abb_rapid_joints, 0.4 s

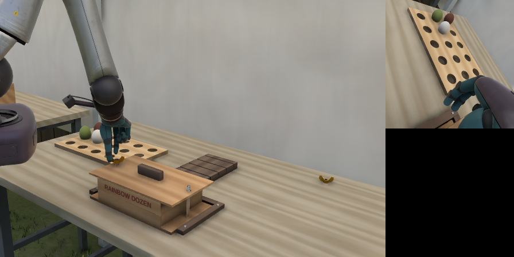R joints -11 33 -18 135 89 45 -157, 352 81 104, 0 0 -100, 35 94 -1, 48, tips 14 14 124, 24 77 126, 6 77 126, -10 40 66, -22 39 59. Torso joints 736. Base. Camera 153 -1003 515, 37 88 -29, 93 -37 3
MoveAbsJ [-10.6,32.6,-18.4,134.7,88.9,44.8,-156.7], vmax, fine, tool0;
g_MoveTo 48.2;
Set_thumb [13.6,14.0,124.3];
Set_index [23.7,77.3,125.6];
Set_middle [6.0,76.9,125.5];
Set_ring [-10.0,40.3,65.7];
Set_little [-21.6,39.3,59.0];
Set_torso [735.9];
Set_base [0.0,0.0,0.0];

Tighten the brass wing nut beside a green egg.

MoveAbsJ [-13.7,34.0,-16.7,129.8,89.1,43.2,-150.9], vmax, fine, tool0;
g_MoveTo 44.7;
Set_thumb [15.8,17.2,124.4];
Set_index [23.7,77.6,125.6];
Set_middle [5.9,76.3,125.4];
Set_ring [-10.1,40.2,64.9];
Set_little [-21.6,39.5,59.2];
Set_base [-0.1,0.0,0.0];
